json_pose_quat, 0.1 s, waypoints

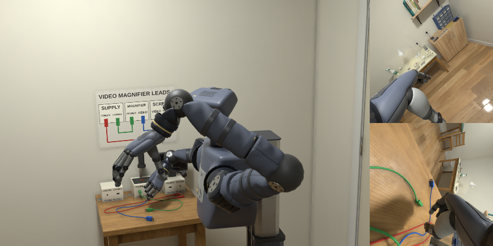R 300 -553 65, 62 -20 -76, 15 98 -14, 11, tips 15 28 124, 15 66 125, 7 43 74, -10 40 66, -22 39 60. L 337 402 489, 0 0 -100, -100 0 0, 96, tips 15 12 123, 21 -106 124, 4 -106 125, -13 -107 122, -28 -104 102. Base. Camera 348 1544 880, -11 -97 -21, -99 12 -3
{"right": {"position": [0.300, -0.553, 0.065], "rotation": [0.338, 0.046, 0.936, -0.090], "gripper": 0.011, "thumb": [0.015, 0.028, 0.124], "index": [0.015, 0.066, 0.125], "middle": [0.007, 0.043, 0.074], "ring": [-0.010, 0.040, 0.066], "little": [-0.022, 0.039, 0.060]}, "left": {"position": [0.337, 0.402, 0.489], "rotation": [0.000, -0.707, 0.707, 0.000], "gripper": 0.096, "thumb": [0.015, 0.012, 0.123], "index": [0.021, -0.106, 0.124], "middle": [0.004, -0.106, 0.125], "ring": [-0.013, -0.107, 0.122], "little": [-0.028, -0.104, 0.102]}, "base": [0.000, 0.000, 0.000]}

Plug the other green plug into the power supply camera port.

{"right": {"position": [0.292, -0.542, 0.060], "rotation": [0.377, 0.021, 0.926, -0.028], "thumb": [0.014, 0.028, 0.124], "index": [0.015, 0.065, 0.125], "little": [-0.021, 0.039, 0.060]}}
